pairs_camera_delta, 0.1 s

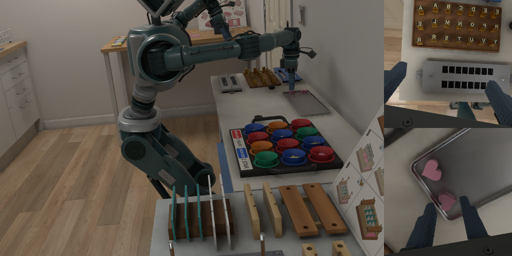R 415 -176 1774, 9 93 36, -27 37 -89, 33. L 173 -430 2033, 46 85 26, -15 36 -92, 110. Base. Camera 1403, -10 -93 -35

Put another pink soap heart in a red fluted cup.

R: position x=+2 y=+6 z=+2 rotation rx=+0.1 ry=+0.7 rz=+0.3 grip=-2 | base forward=+0 left=+0 turn_left=+0.0
